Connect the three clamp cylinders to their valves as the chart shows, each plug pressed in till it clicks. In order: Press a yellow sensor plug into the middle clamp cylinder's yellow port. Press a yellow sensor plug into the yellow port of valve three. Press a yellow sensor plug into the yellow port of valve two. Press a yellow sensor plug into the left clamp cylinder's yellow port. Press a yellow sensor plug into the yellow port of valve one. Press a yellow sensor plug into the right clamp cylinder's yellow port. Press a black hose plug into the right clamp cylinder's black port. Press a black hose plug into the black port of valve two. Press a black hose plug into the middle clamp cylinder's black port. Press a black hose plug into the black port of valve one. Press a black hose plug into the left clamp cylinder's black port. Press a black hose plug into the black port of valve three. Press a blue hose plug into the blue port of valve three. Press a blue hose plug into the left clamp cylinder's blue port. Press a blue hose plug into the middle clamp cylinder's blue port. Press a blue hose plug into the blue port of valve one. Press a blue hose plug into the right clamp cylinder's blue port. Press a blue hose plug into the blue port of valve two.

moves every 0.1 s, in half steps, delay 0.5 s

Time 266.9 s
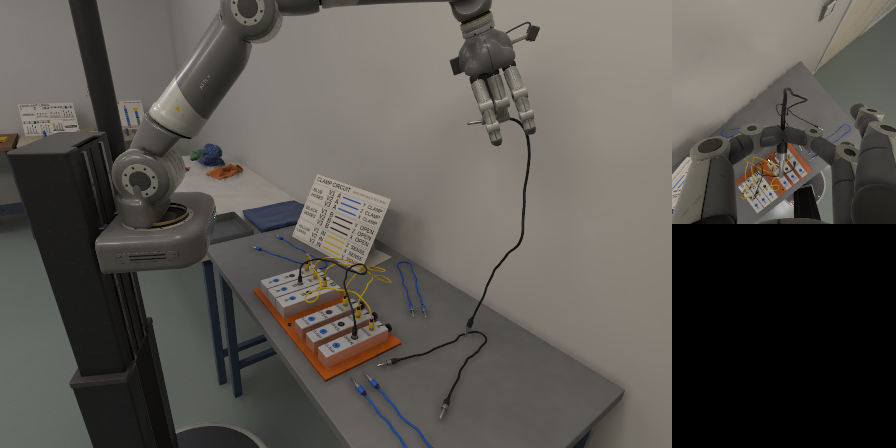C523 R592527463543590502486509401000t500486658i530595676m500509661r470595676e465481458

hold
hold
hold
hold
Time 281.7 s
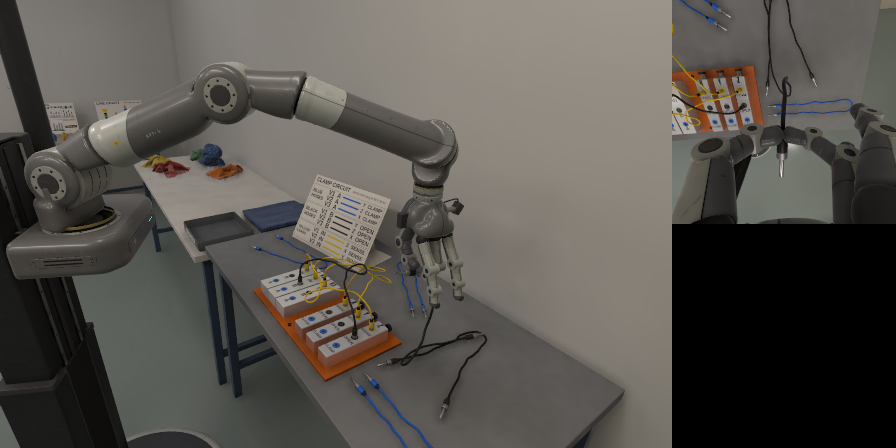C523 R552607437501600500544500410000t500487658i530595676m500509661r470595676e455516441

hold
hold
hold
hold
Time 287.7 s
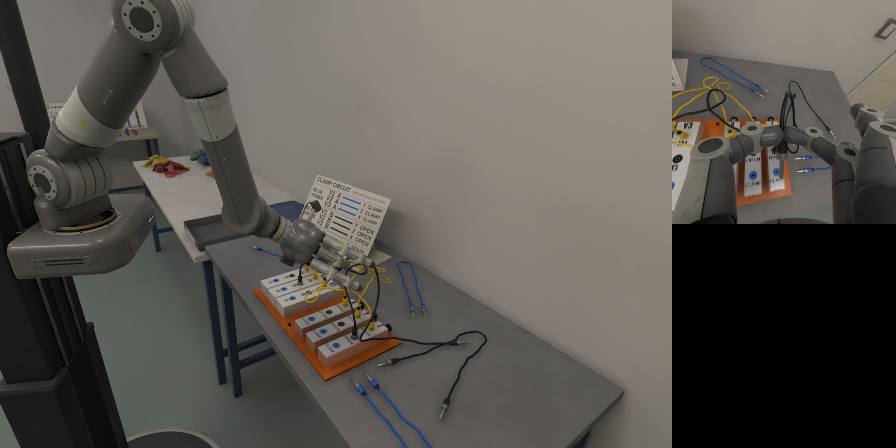C523 R511619466581553526541481411000t500487658i530595676m500509661r470595676e433488428

R509580503517496481500e536644462
R515578508513498482500e524636470
R520568511510498484500e514614486
R525550514508498487500
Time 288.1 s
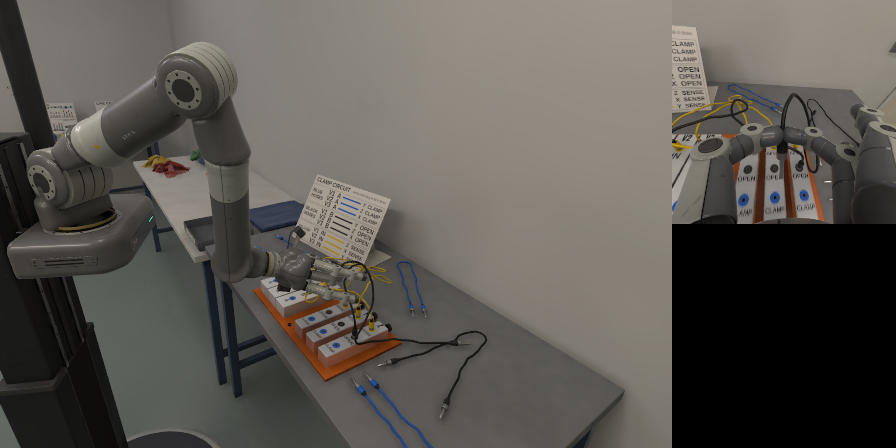C523 R507631472584531544547495412000t500487658i530595676m500509661r470595676e450513420

R524534512507500491500
R520522511503500493500
R513512506501500496500
R505504503
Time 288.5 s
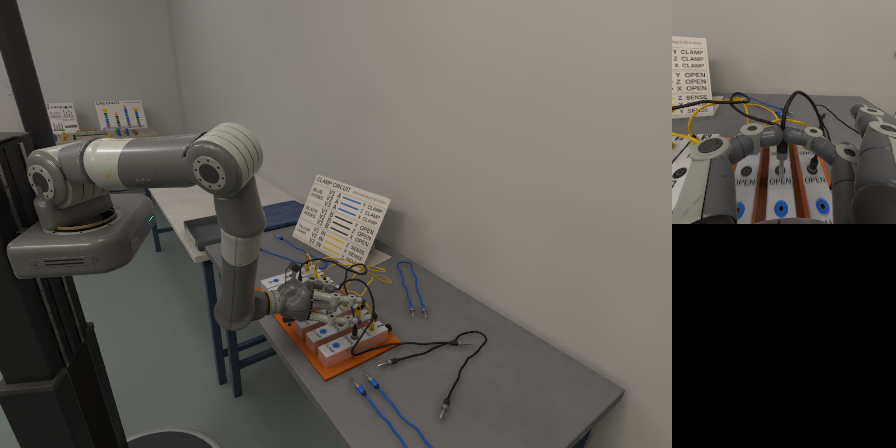C523 R509648473586513550550500413000t500487658i530595676m500509661r470595676e459543413

hold
hold
hold
hold
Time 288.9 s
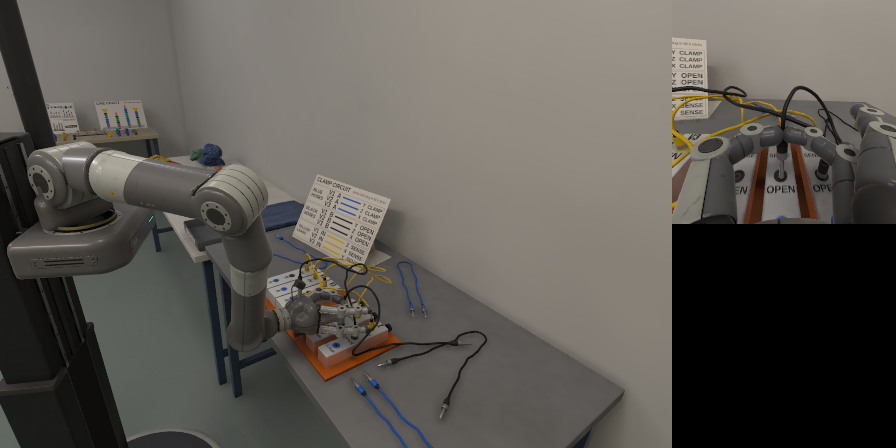C523 R514656476586503551551500414000t500487658i530595676m500509661r470595676e460560413

hold
hold
hold
hold
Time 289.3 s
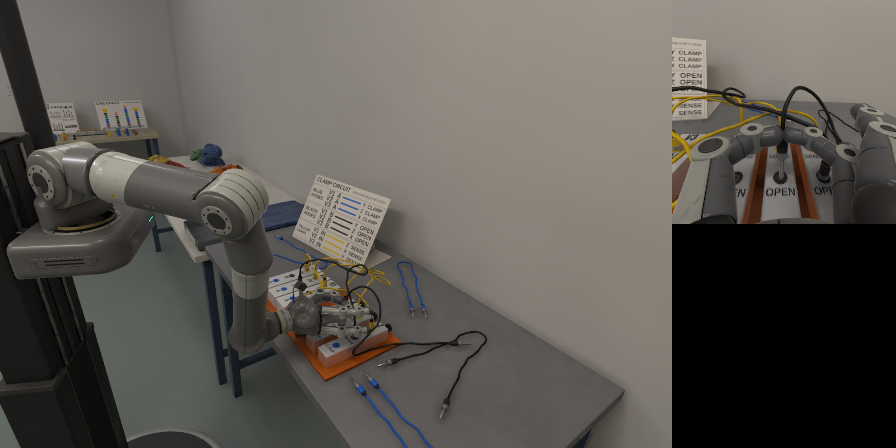C523 R514656477586503551551500414000t500487658i530595676m500509661r470595676e460560413

hold
hold
hold
hold
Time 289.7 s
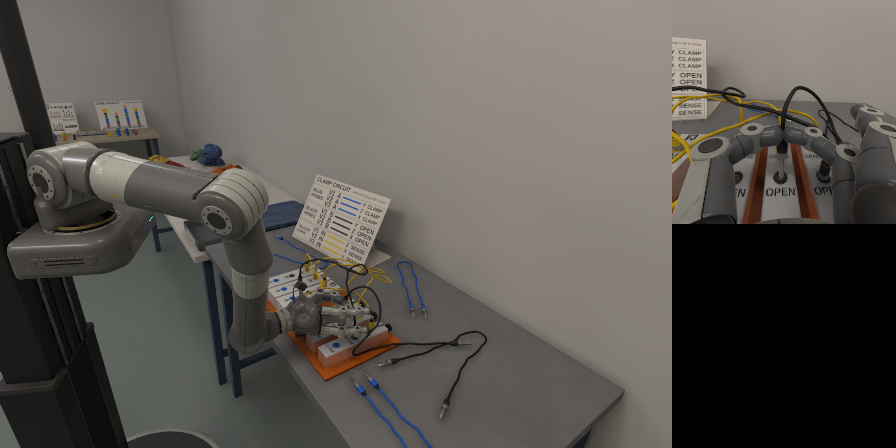C523 R514656477586503551551500414000t500487658i530595676m500509661r470595676e460560413

hold
hold
hold
hold
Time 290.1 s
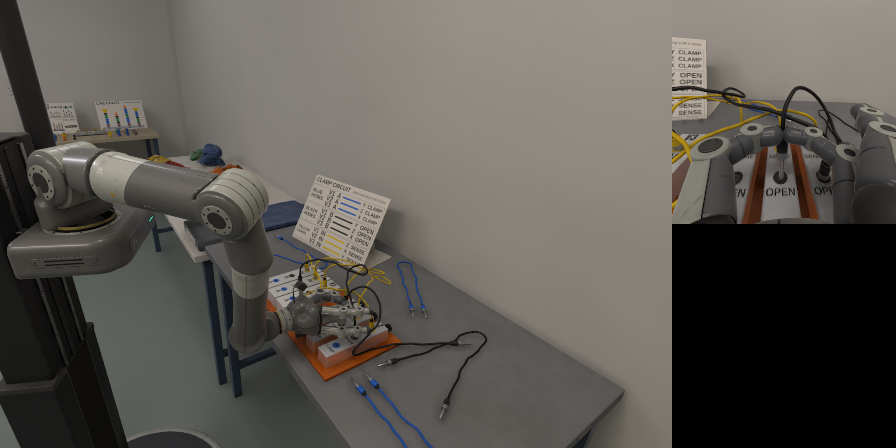C523 R514656477586503551551500414000t500487658i530595676m500509661r470595676e460560413

hold
hold
hold
hold
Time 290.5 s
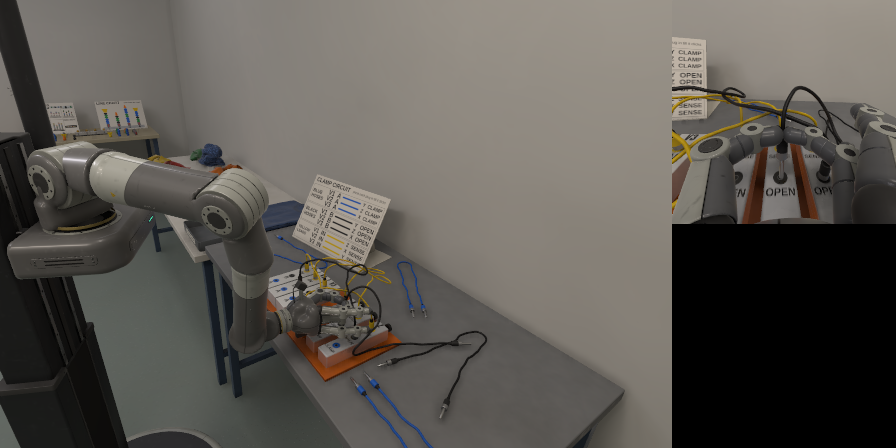C523 R514656477586503551551500414000t500487658i530595676m500509661r470595676e460560413

hold
hold
hold
hold
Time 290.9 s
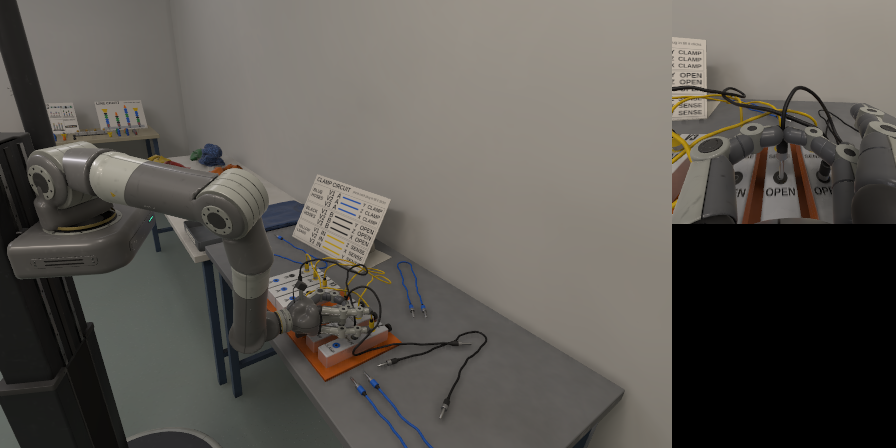C523 R514656477586503551551500414000t500487658i530595676m500509661r470595676e460560413

hold
hold
hold
hold
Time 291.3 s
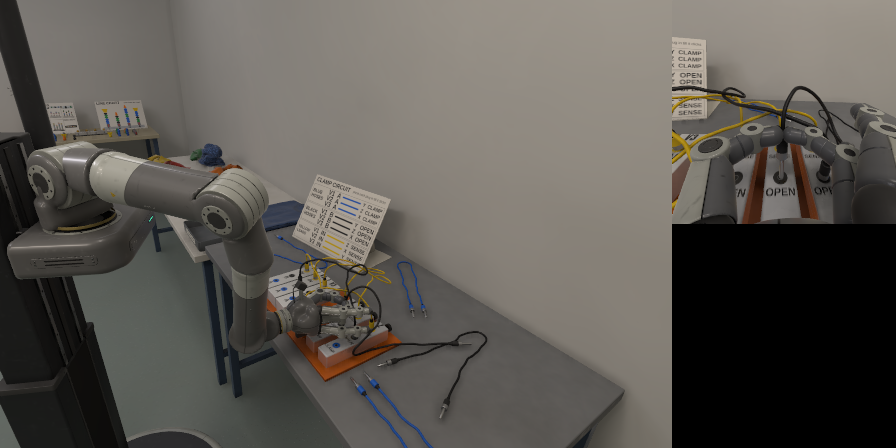C523 R514656477586503551551500414000t500487658i530595676m500509661r470595676e460560413

hold
hold
hold
hold
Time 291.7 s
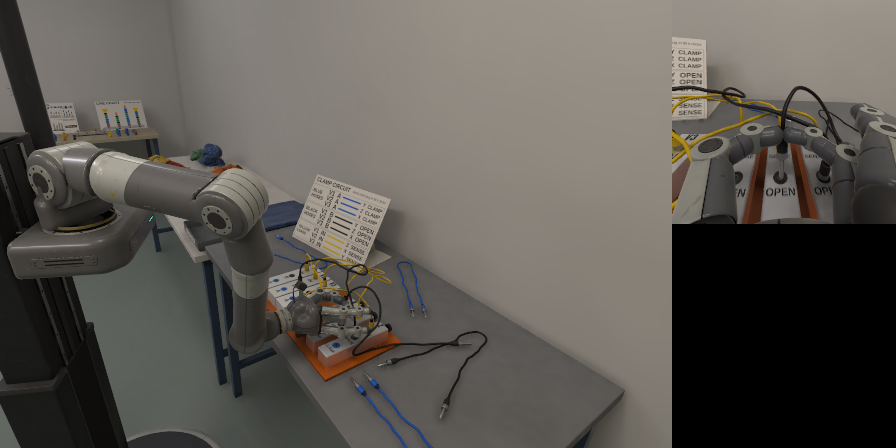C523 R514656477586503551551500414000t500487658i530595676m500509661r470595676e460560413

R505500505
R510500511500502500500
hold
R503500504
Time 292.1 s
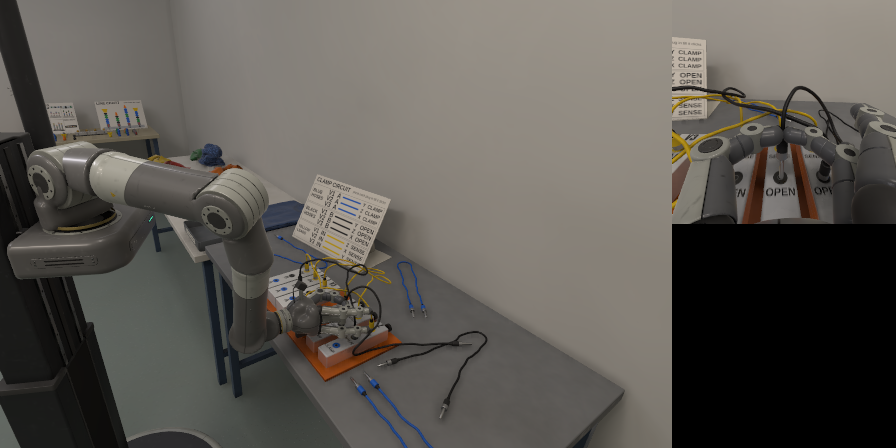C523 R514656477586503551551500414000t500487658i530595676m500509661r470595676e460560413

R500500500
hold
hold
hold
hold
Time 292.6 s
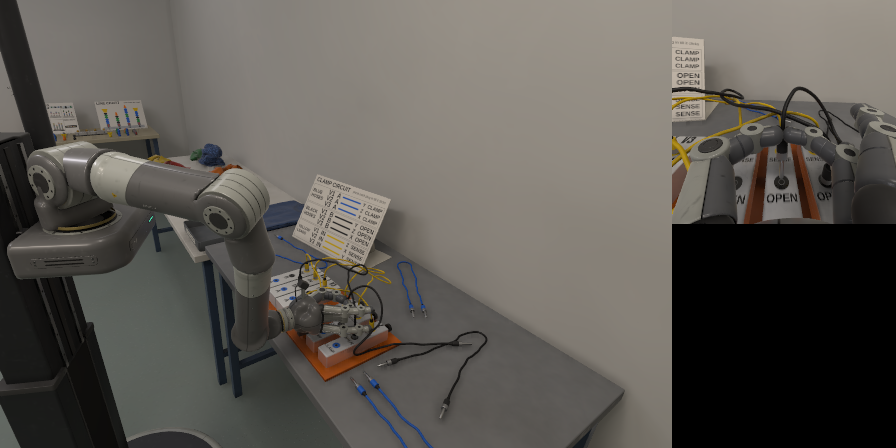C523 R516657478587503550550500413000t500487658i530595676m500509661r470595676e460560414

R500502500
R498506500
R498510500500498500500
R500510500
R500510500
R498510498
R495508497
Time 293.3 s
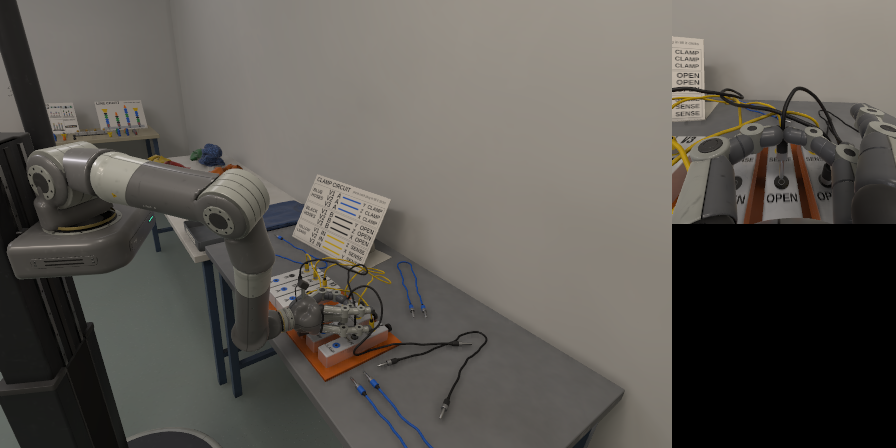C523 R516657478587503550550500413000t500487658i530595676m500509661r470595676e460560414

R493504495
R491502493
R491502493
R489502492
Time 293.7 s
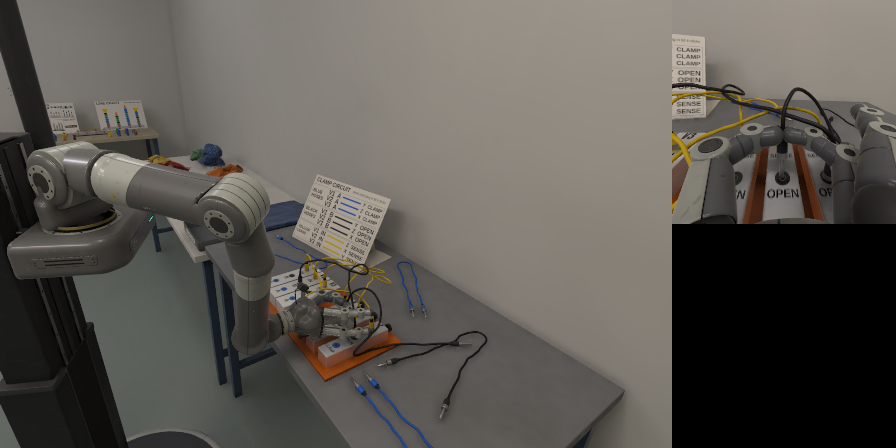C523 R516659478586503551551500414000t500487658i530595676m500509661r470595676e460563414

R489502492
R489502492
R489500492
R488502490
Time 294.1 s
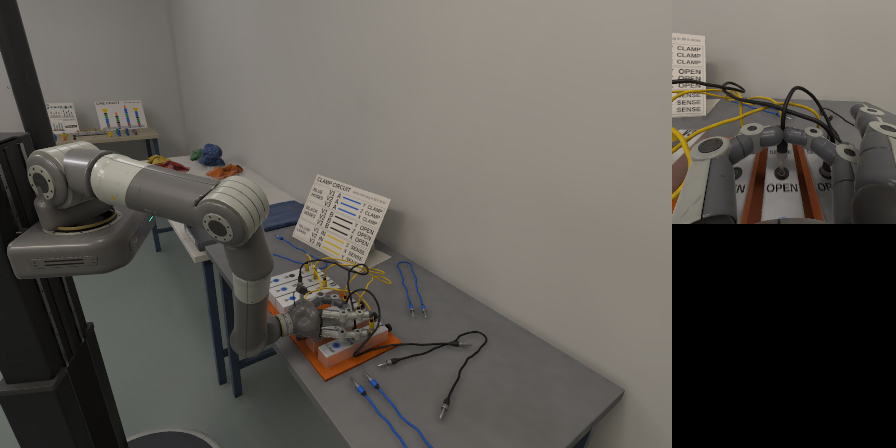C523 R515660477586503551551500414000t500487658i530595676m500509661r470595676e460563413

R491504491498500502500e500498502
R493506493496500503500e503492508
R495508497495500505500
R495510497493500505500
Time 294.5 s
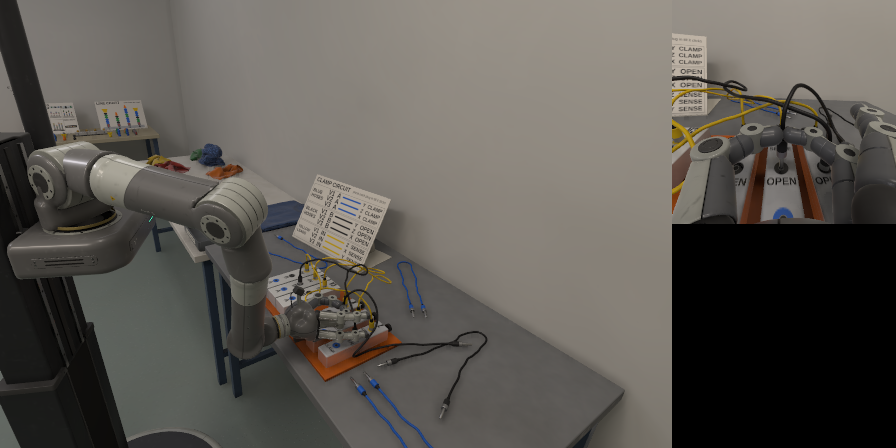C523 R513660476586502551551500414000t500487658i530595676m500509661r470595676e459564412

R495512495493502505500
R497514494493502505500
R497516496493500505500
R495514495493500505500
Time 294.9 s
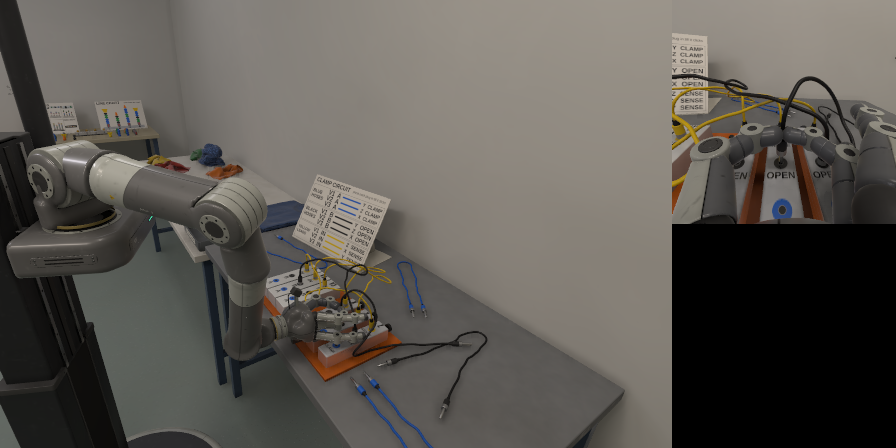C523 R512660475586503551551499414000t500486659i530595676m500508661r470595676e459563412

R495514495493500507500
R495516495
R495518495493502505500
R495520495493502507500
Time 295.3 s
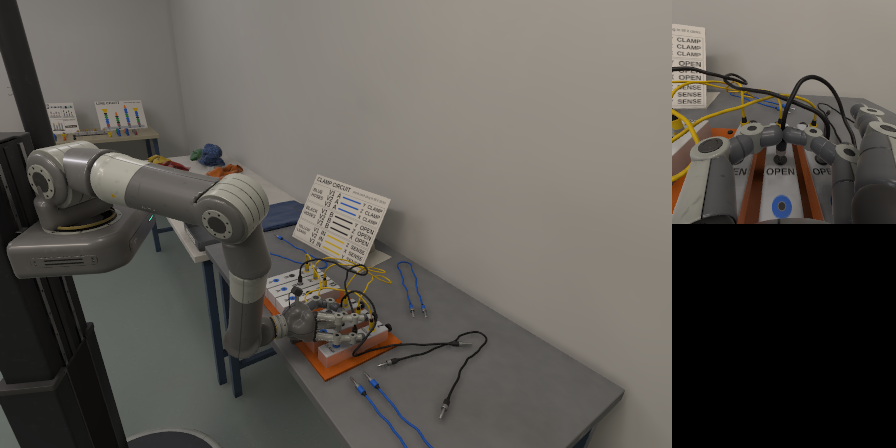C523 R512662475586507550550497414000t500486659i530595676m500508661r470595676e460562414

R495520495493502507500
R495518495493500505500
R495518495493500505500
R495516495
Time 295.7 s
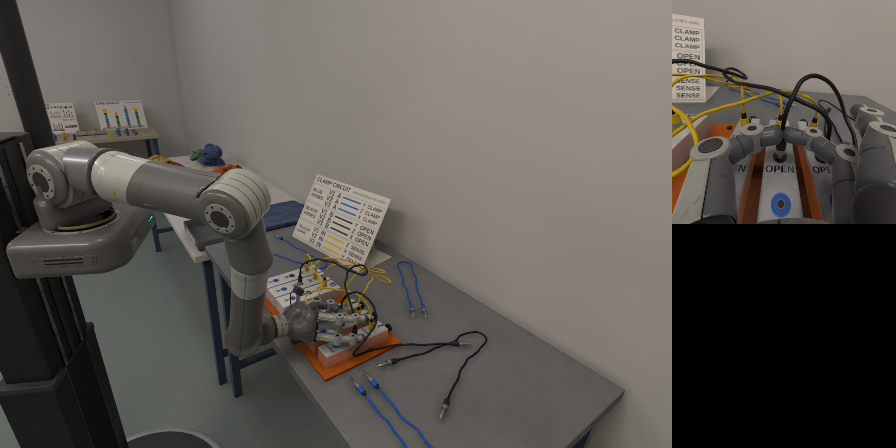C523 R512663475586510550551495414000t500486659i530595676m500509661r470595676e461561415

R495514495497502505500
Rt500518488i500499500m500473480
hold
hold
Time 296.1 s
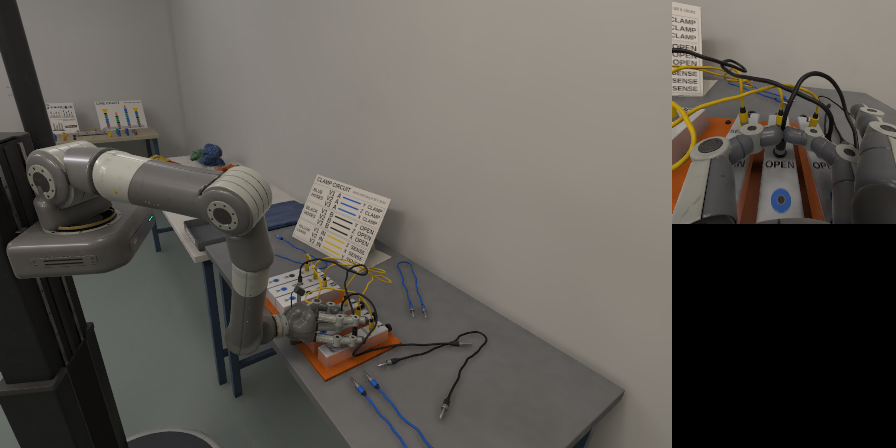C523 R512665475586514549551493414000t500486659i530595676m500509661r470595676e461560417

R497506496498500502500t500515489i500503499m500476482r500503499
R498498498t500505495i500513493m500490491r500513494
R489492494497500505500t500494497i500525485m500507497r500524486
R478484487494502511500t500489499m500514499r500522486
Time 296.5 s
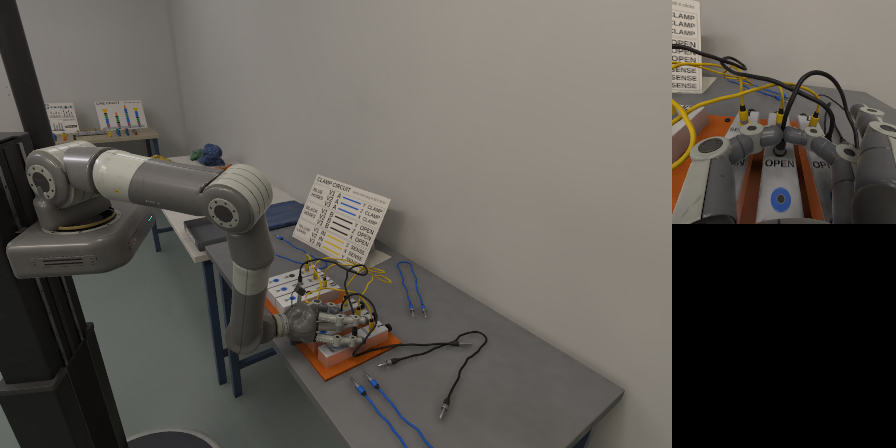C523 R512665475586515549550492414000t500486659i530594676m500509661r470595676e461559418

R467468481491504518500t500489500i500515490m500516500r500518486e498422511
R469448481489506522500t500492501i500510493m500510502
R475430486486506525500t500497500e477368506
R484416490483506523500e457358485
R493410495483508521500i500502498e442360481
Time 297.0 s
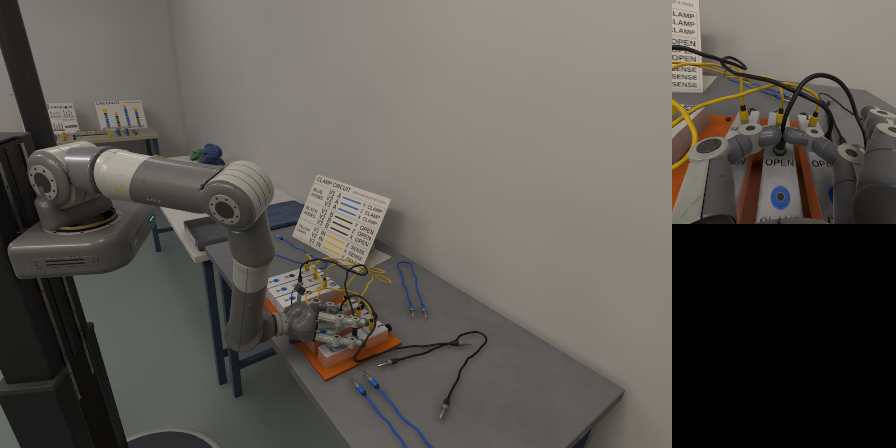C523 R511664474585518549551492414003t500484657i530611667m500510658r470611668e461557418

R502408500483508521500e432362491
R513412504481508521500e424366508
R519418505481508523500e422376529
R521434507484508525500e429392550
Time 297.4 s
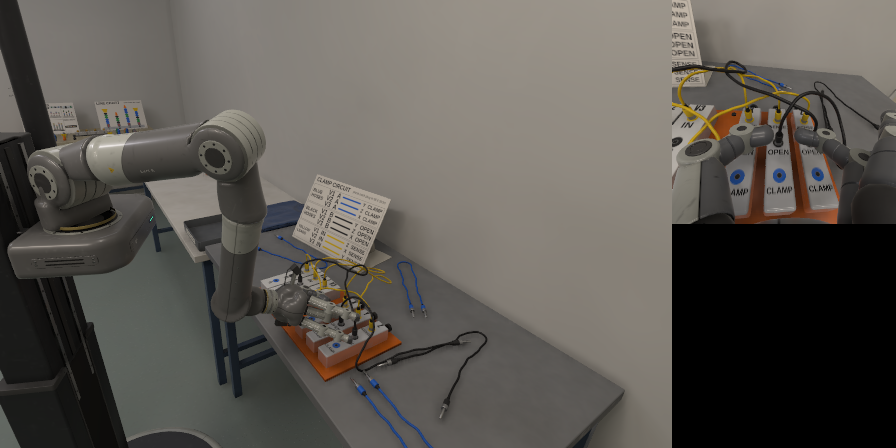C523 R504652471583536542548493412025t500475658i530623658m500523660r470624657e459535419

R523448506486506525500e438412567
R525462506486504527500e448432569
R525470506484502529500
R528476508484498529500
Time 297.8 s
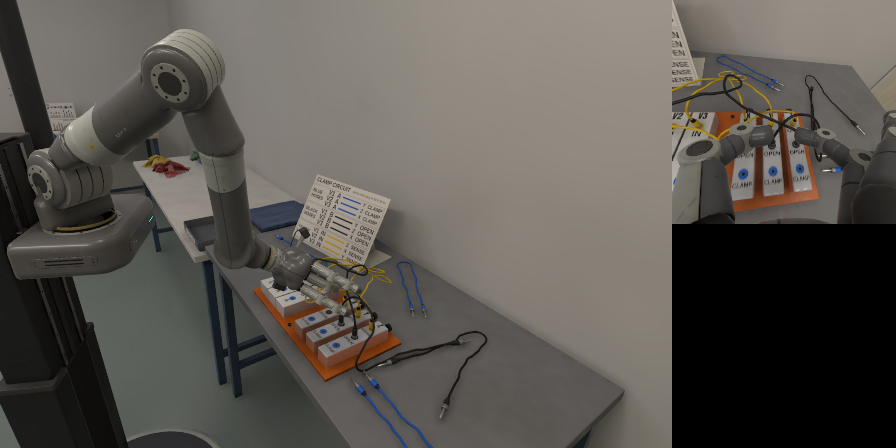C523 R505633470578554531543488411025t500475658i530624657m500523660r470625657e445506417

R530480507482494529500
R530482507480488528500
R532482507478484526500
R531484503474476528500
